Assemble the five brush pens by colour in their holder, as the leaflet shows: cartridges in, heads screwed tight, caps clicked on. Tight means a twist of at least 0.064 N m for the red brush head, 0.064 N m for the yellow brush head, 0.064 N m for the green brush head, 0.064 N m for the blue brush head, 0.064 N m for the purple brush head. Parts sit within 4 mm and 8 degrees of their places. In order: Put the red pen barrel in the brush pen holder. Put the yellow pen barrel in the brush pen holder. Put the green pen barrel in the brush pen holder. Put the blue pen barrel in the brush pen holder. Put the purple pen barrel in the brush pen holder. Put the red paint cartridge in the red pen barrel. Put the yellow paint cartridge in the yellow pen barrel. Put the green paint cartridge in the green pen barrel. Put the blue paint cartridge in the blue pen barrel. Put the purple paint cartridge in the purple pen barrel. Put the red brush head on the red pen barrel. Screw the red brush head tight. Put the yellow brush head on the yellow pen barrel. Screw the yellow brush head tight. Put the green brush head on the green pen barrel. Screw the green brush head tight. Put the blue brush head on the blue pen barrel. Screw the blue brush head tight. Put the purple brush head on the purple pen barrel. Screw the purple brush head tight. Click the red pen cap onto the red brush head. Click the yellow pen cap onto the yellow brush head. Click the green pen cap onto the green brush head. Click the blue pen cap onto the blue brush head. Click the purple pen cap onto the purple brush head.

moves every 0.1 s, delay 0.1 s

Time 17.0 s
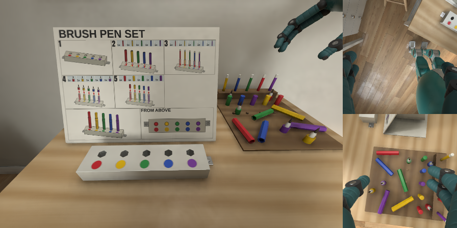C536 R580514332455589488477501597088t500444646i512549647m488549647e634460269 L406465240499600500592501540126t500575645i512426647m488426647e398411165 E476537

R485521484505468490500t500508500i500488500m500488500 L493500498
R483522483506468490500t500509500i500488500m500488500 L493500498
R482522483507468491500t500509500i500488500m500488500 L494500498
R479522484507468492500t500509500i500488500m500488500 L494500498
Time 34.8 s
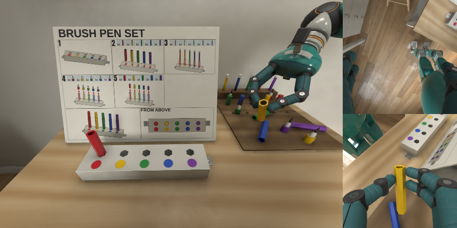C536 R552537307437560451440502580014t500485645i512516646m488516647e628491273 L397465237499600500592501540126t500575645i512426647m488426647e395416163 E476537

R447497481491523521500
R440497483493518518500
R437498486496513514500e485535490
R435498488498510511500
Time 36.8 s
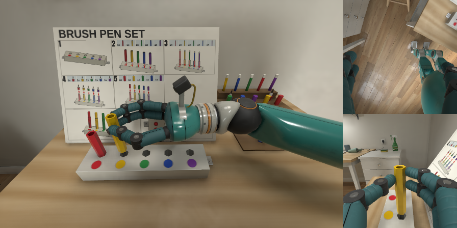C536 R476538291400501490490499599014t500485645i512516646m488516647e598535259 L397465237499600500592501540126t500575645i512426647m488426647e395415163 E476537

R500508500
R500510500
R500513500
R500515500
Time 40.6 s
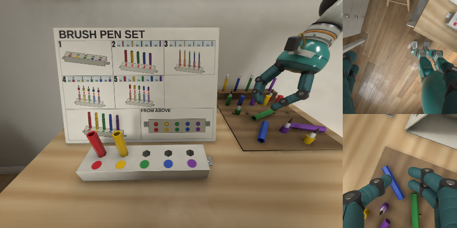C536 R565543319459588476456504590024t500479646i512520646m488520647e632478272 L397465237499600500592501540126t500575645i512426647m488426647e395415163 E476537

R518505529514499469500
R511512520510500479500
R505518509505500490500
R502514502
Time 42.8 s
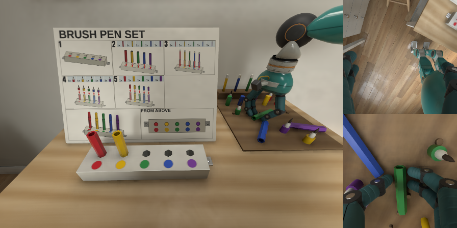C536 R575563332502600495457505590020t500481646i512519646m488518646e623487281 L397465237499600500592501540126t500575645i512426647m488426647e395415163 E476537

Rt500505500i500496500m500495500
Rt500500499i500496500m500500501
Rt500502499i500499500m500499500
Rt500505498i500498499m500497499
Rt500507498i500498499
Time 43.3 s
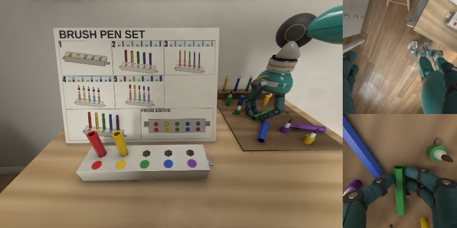C536 R575563332502600495457505590016t500483646i512516647m488516647e623487281 L397465237499600500592501540126t500575645i512426647m488426647e395415163 E476537

Rt500506498m500496499
Ri500497499
R501502499
R501501499
R501494499
R500485498
R496470496498499504500
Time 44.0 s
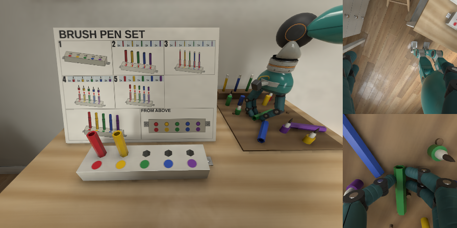C536 R575563331502600495457506590014t500485645i512516646m488516647e623487281 L397465237499600500592501540126t500575645i512426647m488426647e395415163 E476537

R492461491495498510500
R484462482490496519500
R477469475486495527500
R472476472484498531500e510498488
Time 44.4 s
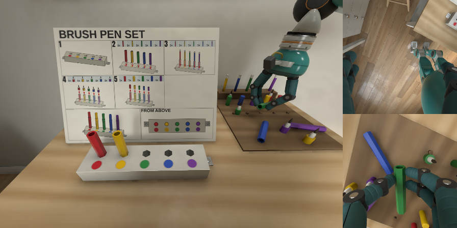C536 R571548327488598487453506588014t500485645i512516646m488516647e627479279 L397465237499600500592501540126t500575645i512426647m488426647e395415163 E476537

R469483471484502532500
R468489472485507532500
R467493473486513532500
R466497474488518530500
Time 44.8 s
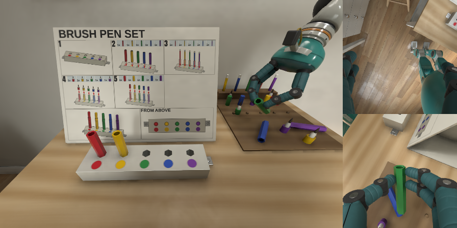C536 R557539314445578469453503588014t500485645i512516646m488516647e631481272 L397465237499600500592501540126t500575645i512426647m488426647e395415163 E476537

R464499475491520528500
R456499475493520528500
R448498476495517526500e495549466
R441497479497511521500e485546481
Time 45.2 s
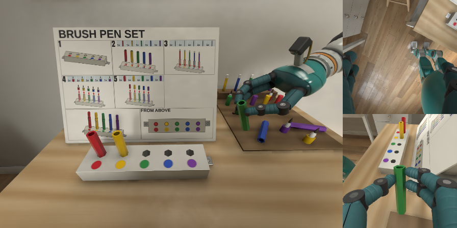C536 R539537304412543480479501598014t500485645i512516646m488516647e635496257 L398465237499600500592501540126t500575645i512426647m488426647e395415163 E476537

R438496483498506517500e477543495
R436494485499503514500
R437496485499502512500
R438495486500502512500
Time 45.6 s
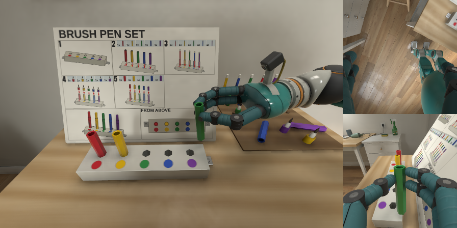C536 R513535296402516490490501600014t500485645i512516646m488516647e626515253 L397465237499600500592501540126t500575645i512426647m488426647e395416163 E476537

R443498487500502511500t500504499i500496499m500496498
R461507490500502507500
R480515494500501503500
R493513498500500501500
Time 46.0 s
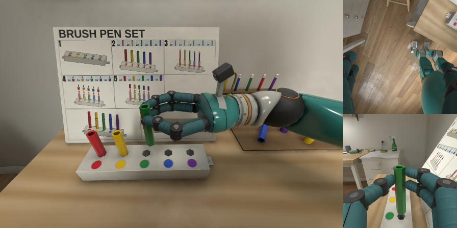C536 R490534291400501493493500600014t500485645i512516646m488515646e610530254 L397465237499600500592501540126t500575645i512426647m488426647e395415163 E476537

R498505499
hold
hold
R500501501500498500500
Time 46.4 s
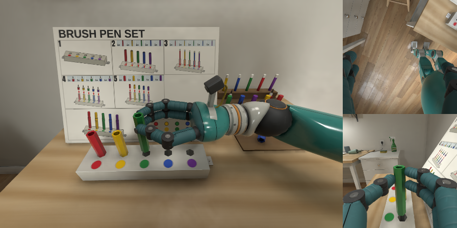C536 R488537291400500493493500600014t500485646i512515646m488515646e608532252 L397465237499600500592501540126t500575645i512426647m488426647e395415163 E476537

R500502502501495501500e497499508
R500503502501494501500
R500503501500494501500
R500504501500495501500
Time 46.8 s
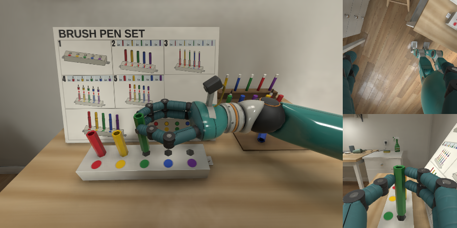C536 R488538291401499488488499599014t500485646i512515646m488515646e607532255 L397465237499600500592501540126t500575645i512426647m488426647e395416163 E476537

R500506501500497500500
R500509500500498500500
R500510500
R500513500
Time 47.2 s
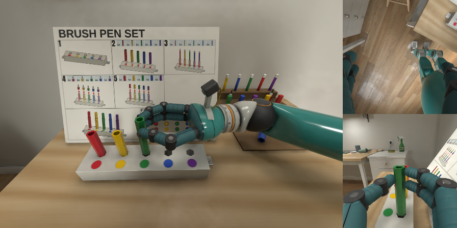C536 R488540291402498483483499598014t500485646i512515646m488515646e604533256 L398465237499600500592501540126t500575645i512426647m488426647e395416163 E476537

R500515500
R500515499
R501513500
R500508500
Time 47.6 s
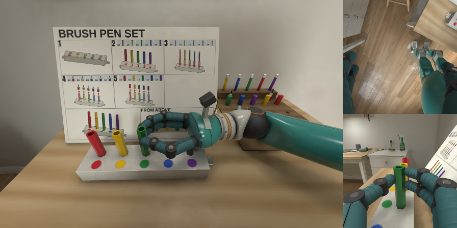C536 R488546291402498482482498598014t500485646i512515646m488515646e602535254 L397465237499600500592501540126t500575645i512426647m488426647e395415163 E476537

hold
R500500500
hold
Rt500503499i500498499m500498500
Rt500501500i500499500m500499500
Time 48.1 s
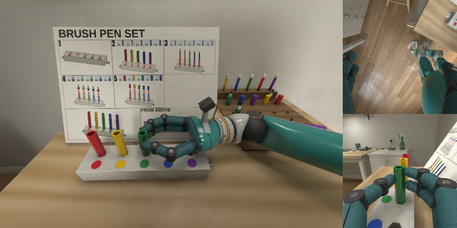C536 R488548291402498482482499598014t500485646i512515646m488515646e601536254 L397465237499600500592501540126t500575645i512426647m488426647e395416163 E476537

Rt500499500i500501500m500501500
Rt500498500i500502500m500502500
Rt500497500i500504500m500503500
Rt500496500i500505500m500504500
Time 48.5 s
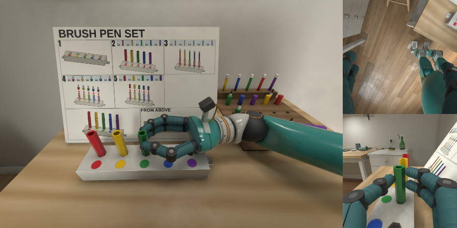C536 R488548291402498482482499598016t500484646i512516647m488516646e601536254 L397465237499600500592501540126t500575645i512426647m488426647e395416163 E476537

Rt500495500i500503500m500503500
Rm500502500
hold
Rm500501500
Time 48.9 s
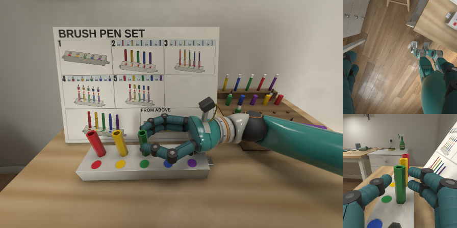C536 R488548291402498482482499598025t500478646i512520647m488520646e601536254 L397465237499600500592501540126t500575645i512426647m488426647e395416163 E476537

R502500500
R512497502
R524493505
R535483507500500498500
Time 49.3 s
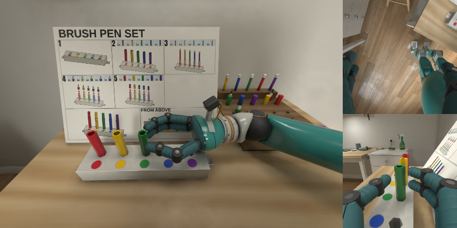C536 R490548291402498482482499598026t500478646i512520647m488521646e603535253 L397465237499600500592501540126t500575645i512426647m488426647e395415163 E476537

R544476508501499495500
R553483509502496489500e543461508
R560496510503494484500e542454511
R563503512504494481500e538451510
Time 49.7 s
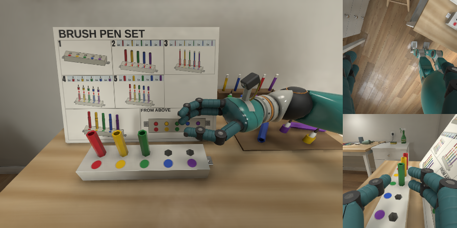C536 R512541295403511479479499598026t500478646i512520647m488521646e617524254 L397465237499600500592501540126t500575645i512426647m488426647e395416163 E476537

R562505511504493480500e531451510
R558502511506490476500e524447517
R552498511509486473500e517443523
R541496509511483471500
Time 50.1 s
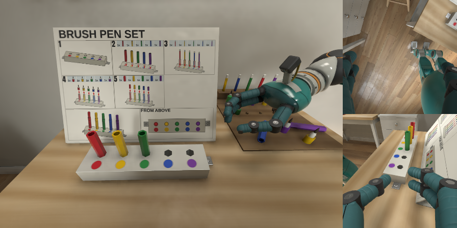C536 R538543299415544470467500594026t500478646i512520647m488521646e632502259 L398465237499600500592501540126t500575645i512426647m488426647e395415163 E476537

R532493508512482470500
R526494507514482470500
R523496507516483472500
R521497508519483473500
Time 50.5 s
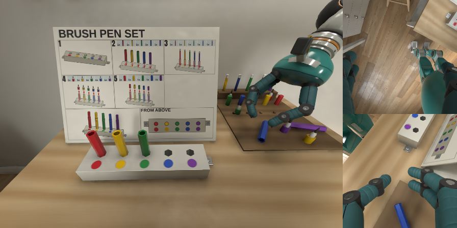C536 R553541302452580464444503583026t500478646i512520647m488521646e633481270 L397465237499600500592501540126t500575645i512426647m488426647e395415163 E476537

R519499509520483474500
R517503510521483475500
R516507510521485478500
R511514507516489485500
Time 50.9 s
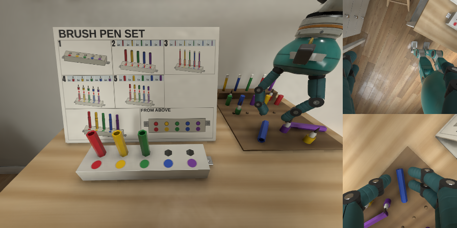C536 R562542307493599485426505567026t500478646i512520647m488521646e630473276 L397465237499600500592501540126t500575645i512426647m488426647e395415163 E476537

R505519503509494492500
R502514501
hold
R500501500
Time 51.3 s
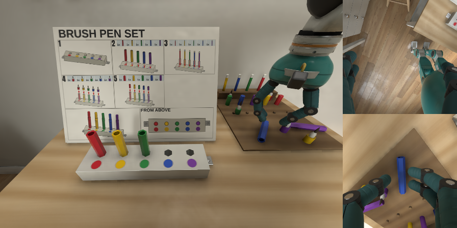C536 R565548309504600496422506562026t500478646i512520647m488521646e628476278 L397465237499600500592501540126t500575645i512426647m488426647e395415163 E476537

hold
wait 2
R500511500
R500522500501500500500
R500529500
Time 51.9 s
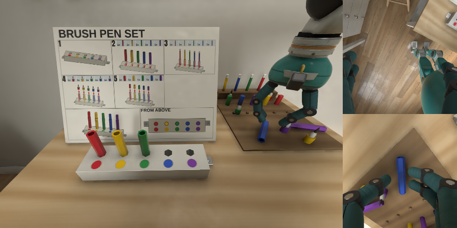C536 R565549309504600496422505562026t500478646i512520647m488521646e628477278 L397465237499600500592501540126t500575645i512426647m488426647e395415163 E476537

R500529500
R500522500
R501514500
R501507500
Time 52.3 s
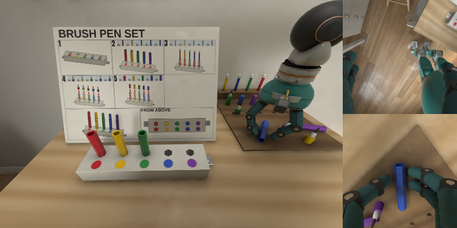C536 R565561309504600497422505562026t500478646i512520647m488521646e627485277 L397465237499600500592501540126t500575645i512426647m488426647e395415163 E476537

hold
Ri500501500
hold
Rt500505500i500497501m500497501
R500501500t500506500i500496501m500496501
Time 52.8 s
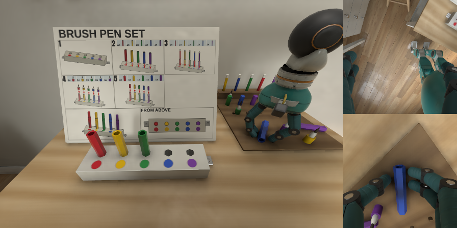C536 R565563309504600497422505562026t500478646i512520646m488521646e627485277 L397465237499600500592501540126t500575645i512426647m488426647e395415163 E476537

R500502500t500506499i500496500m500495500
Rt500506500i500494500m500494500
Rt500506500i500494500m500494500
Rt500501500i500499500m500499500
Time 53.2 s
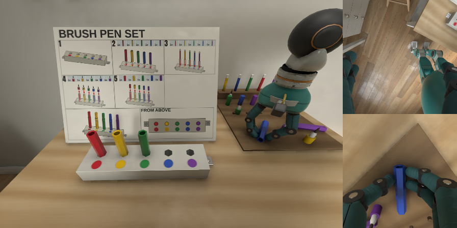C536 R565563309504600498422504562015t500484646i512516647m488516647e627485277 L397465237499600500592501540126t500575645i512426647m488426647e395415163 E476537

Rt500504498i500497499m500497499
Rt500505497i500496498m500496498
Rt500507497i500495498m500494498
Rt500506498
hold
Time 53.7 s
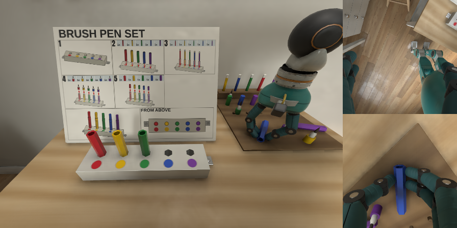C536 R565563309504600498422504562014t500485645i512516646m488516647e627485277 L397465237499600500592501540126t500575645i512426647m488426647e395415163 E476537

hold
R501501499
R501494499
R500485499499500501500
R497470499496503504500
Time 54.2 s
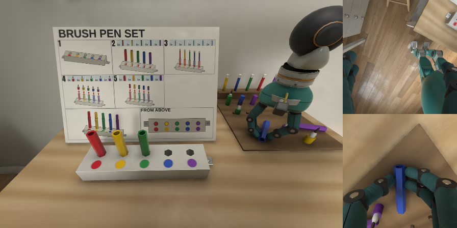C536 R565562309504600497422505562013t500485646i512516646m488515647e627485277 L397465237499600500592501540126t500575645i512426647m488426647e395415163 E476537

R494461496491506507500
R490464494485511514500
R487473492480515520500
R485480491478517524500
